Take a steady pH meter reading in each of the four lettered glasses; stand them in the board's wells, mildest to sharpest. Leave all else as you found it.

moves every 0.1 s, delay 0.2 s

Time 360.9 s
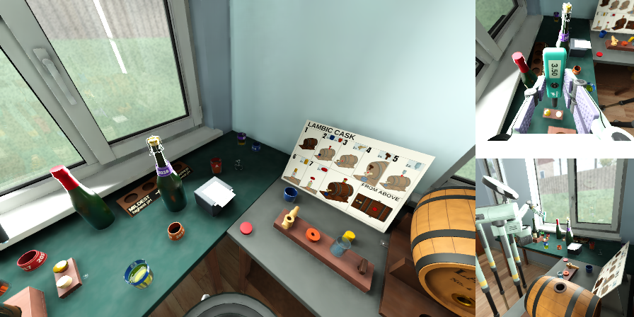C538 R373560293541560568586499449031e417567213 E494538

R446524491500483501500
R450530489500483501500
R454535488499483500500
R461540488499484500500
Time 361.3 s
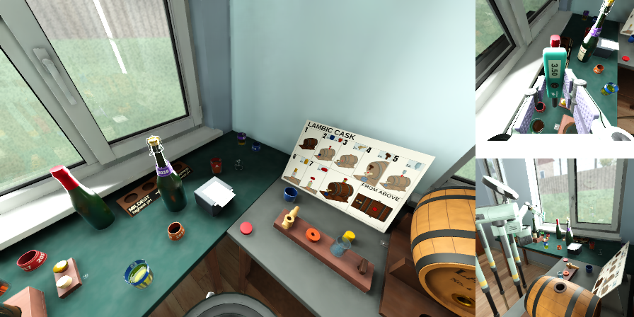C538 R353566290526560576595499468031e416566218 E494538

R468542489499485501500
R479540491500487501500
R489533495500490500500
R496520497
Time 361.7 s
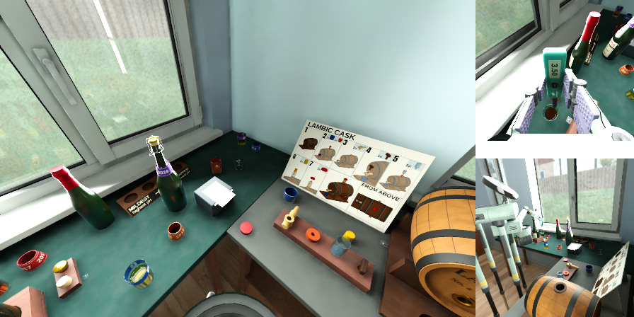C538 R336581285508560579599500490031e415572217 E494538

R499508499500498500500
hold
hold
R500513498
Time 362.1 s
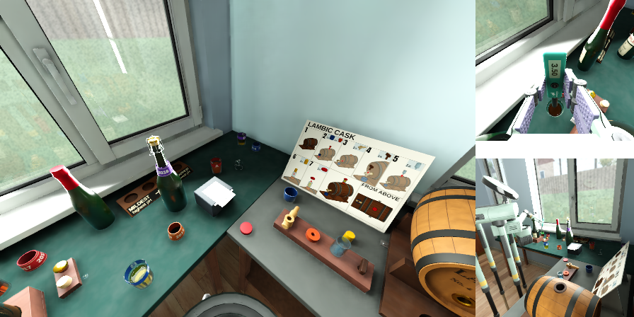C538 R334590284501560580600500499031e417579212 E494538

R500526497
R500536497
R500539498e502518494
R500534499
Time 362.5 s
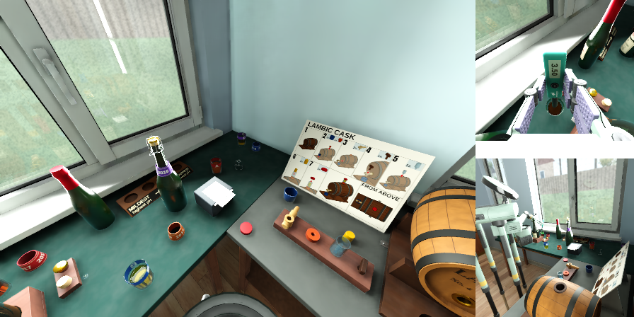C538 R333597283501560580600500499031e417584210 E494538

R500525500
R500513500
hold
hold
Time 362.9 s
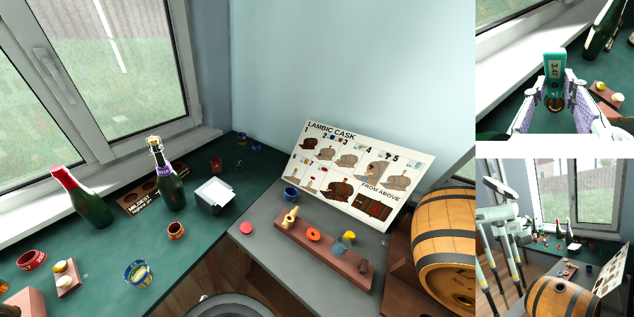C538 R333609283501560580600500499031e418589209 E494538

hold
hold
hold
hold
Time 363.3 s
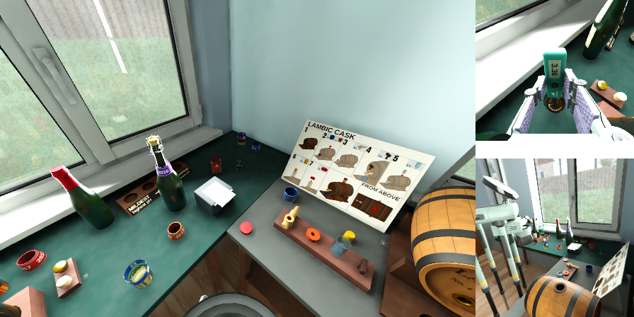C538 R333610283501560580600500499031e418589208 E494538

hold
hold
hold
hold
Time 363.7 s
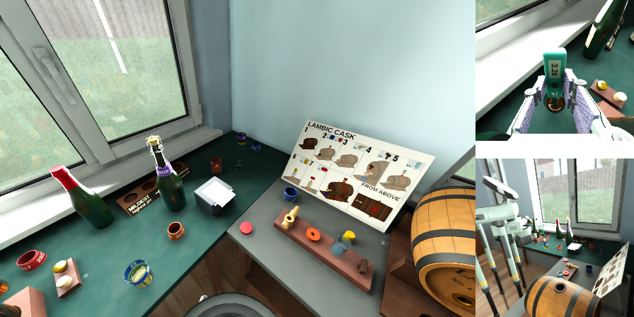C538 R333610283501560580600500499031e418589208 E494538

hold
hold
hold
hold
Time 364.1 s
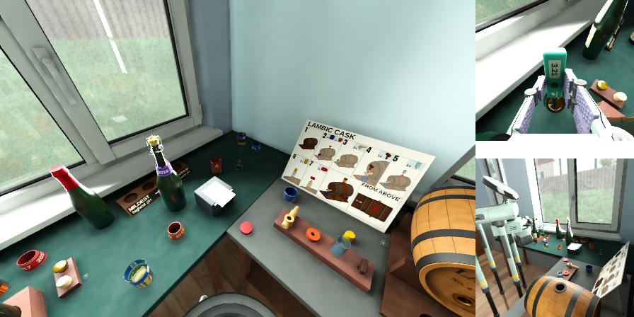C538 R333610283501560580600500499031e418589208 E494538

hold
hold
hold
hold
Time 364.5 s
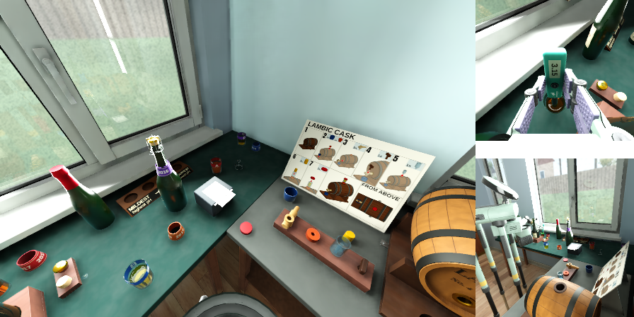C538 R333610283501560580600500499031e418589208 E494538

hold
hold
hold
hold
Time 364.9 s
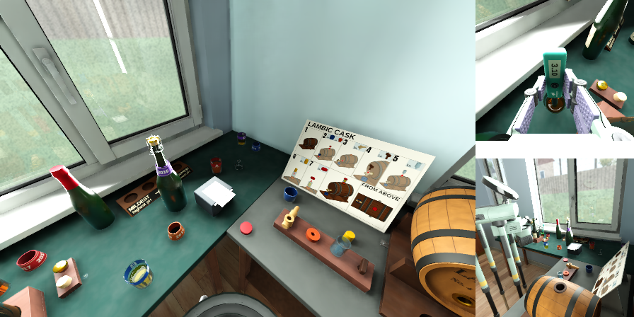C538 R333610283501560580600500499031e418589208 E494538

hold
hold
hold
hold
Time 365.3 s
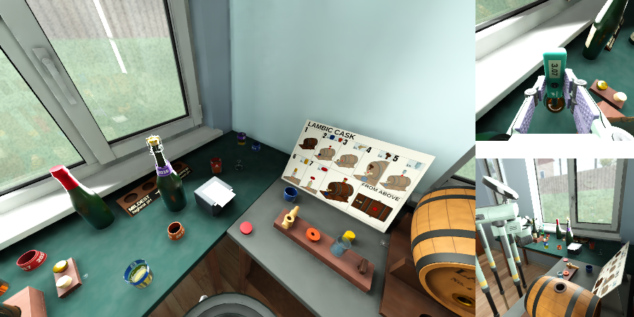C538 R333610283501560580600500499031e418589208 E494538

hold
hold
hold
hold
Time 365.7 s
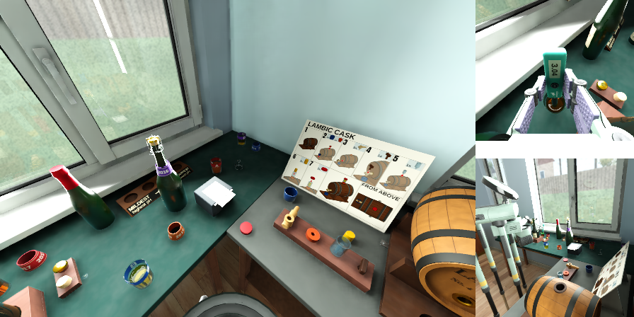C538 R333610283501560580600500499031e418589208 E494538

hold
hold
hold
hold
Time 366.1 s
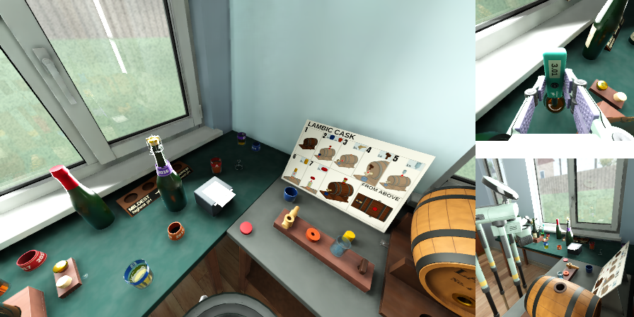C538 R333610283501560580600500499031e418589208 E494538

hold
hold
hold
hold
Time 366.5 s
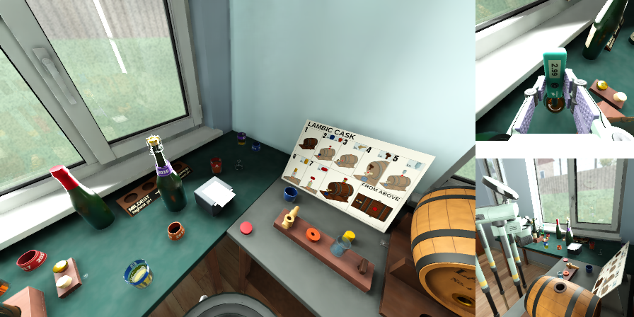C538 R333610283501560580600500499031e418589208 E494538

hold
hold
hold
hold
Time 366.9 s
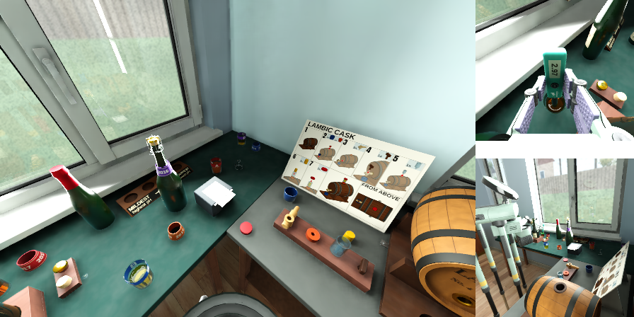C538 R333610283501560580600500499031e418589208 E494538

hold
hold
hold
hold
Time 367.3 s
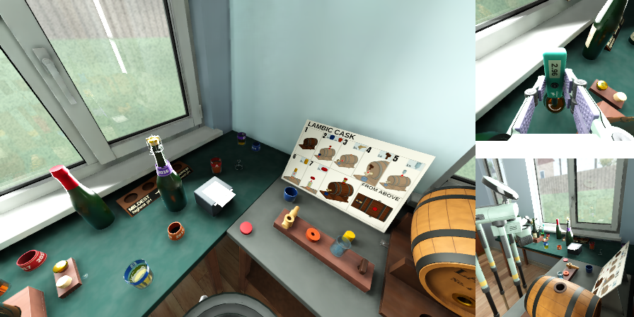C538 R333610283501560580600500499031e418589208 E494538

hold
hold
hold
hold
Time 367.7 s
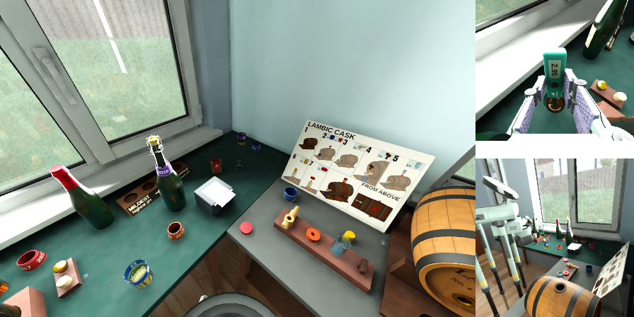C538 R333610283501560580600500499031e418589208 E494538

hold
hold
hold
hold
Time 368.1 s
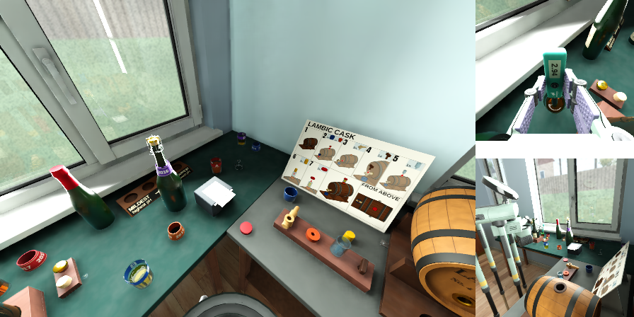C538 R333610283501560580600500499031e418589208 E494538

hold
hold
hold
hold
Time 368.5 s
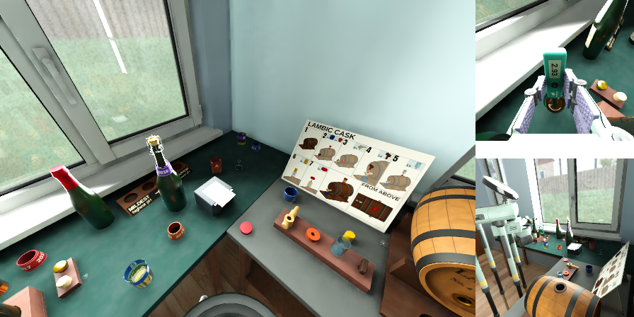C538 R333610283501560580600500499031e418589208 E494538

hold
hold
hold
hold
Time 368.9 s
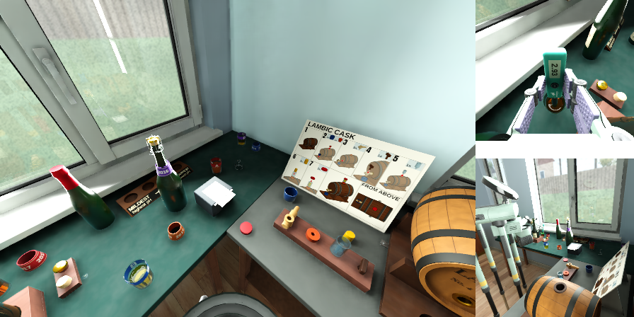C538 R333610283501560580600500499031e418589208 E494538

hold
hold
hold
hold
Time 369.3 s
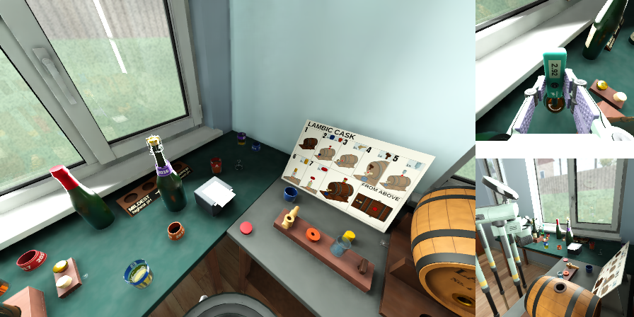C538 R333610283501560580600500499031e418589208 E494538

hold
hold
hold
hold
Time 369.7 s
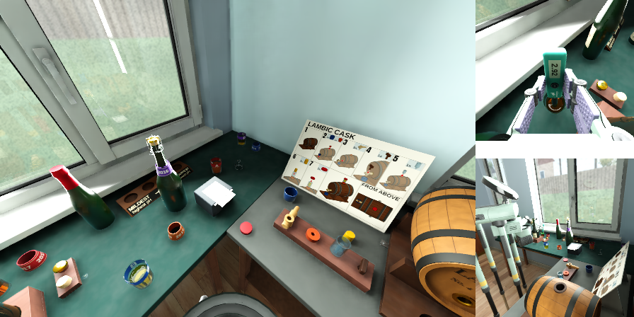C538 R333610283501560580600500499031e418589208 E494538

hold
hold
hold
hold
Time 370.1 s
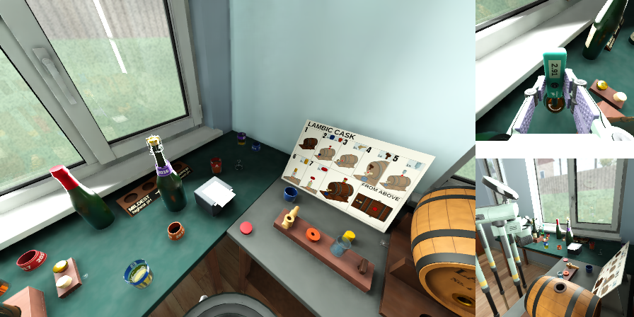C538 R333610283501560580600500499031e418589208 E494538

hold
hold
hold
hold
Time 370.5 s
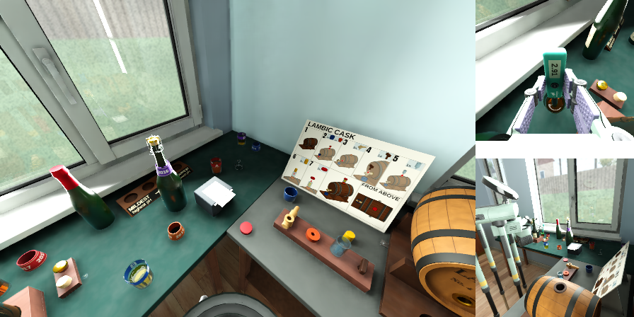C538 R333610283501560580600500499031e418589208 E494538

hold
hold
hold
hold
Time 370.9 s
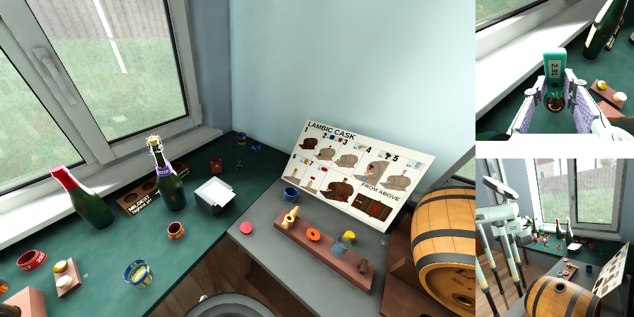C538 R333610283501560580600500499031e418589208 E494538

hold
hold
hold
hold
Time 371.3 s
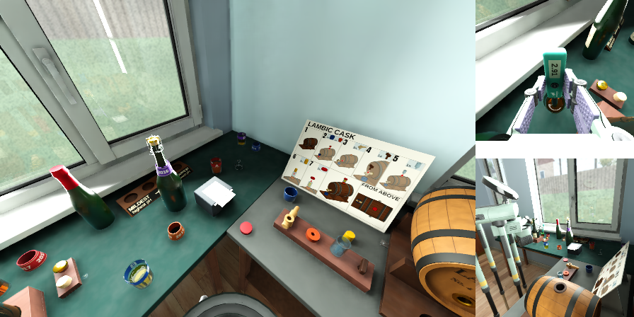C538 R333610283501560580600500499031e418589208 E494538

hold
hold
hold
hold
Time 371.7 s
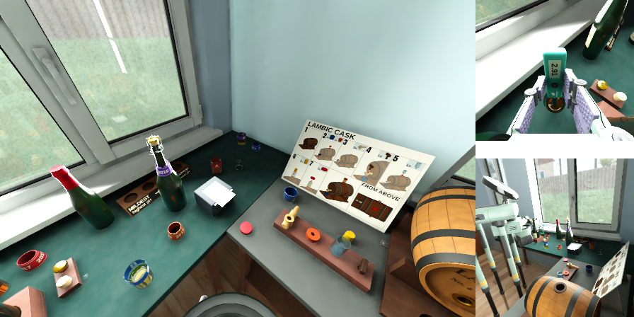C538 R333610283501560580600500499031e418589208 E494538

hold
hold
hold
hold
